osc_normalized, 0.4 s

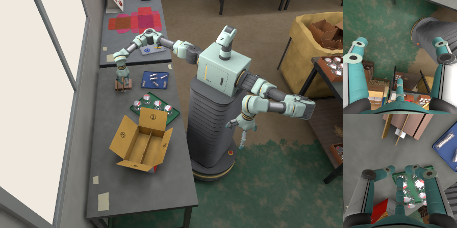R 341 -619 985, 0 0 -100, -68 74 0, 26, tips 0 -21 147, 18 11 146, -18 10 147. L 383 342 1241, 0 0 -100, 0 -100 0, 142, tips 0 82 147, 71 -41 147, -71 -41 147. Base. Camera 1182 535 2345, -48 -40 -78, -63 77 -1

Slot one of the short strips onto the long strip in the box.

[-0.267, -0.463, -0.152, 0.000, 0.010, 0.070, 0.64, 0.000, 0.000, 0.000, 0.000, 0.000, 0.000, 0.000, 0.000, 0.000, 0.000, 0.000, 0.000, 0.000, 0.000, 0.000, -1.00, 0.000, 0.000, 0.000, 0.000, 0.000, 0.000, 0.000, 0.000, 0.000, 0.000, 0.000, 0.000]
